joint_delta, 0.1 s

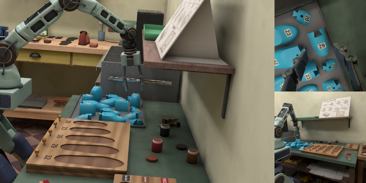R joints -12 41 19 81 -17 49 -50, 603 259 113, 17 8 -98, 98 -9 16, 65. Torso joints 291. Base. Camera 593 -1533 573, 2 97 -26, 100 0 8

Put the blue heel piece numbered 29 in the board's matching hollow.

R493521504486487485479500 B500500500
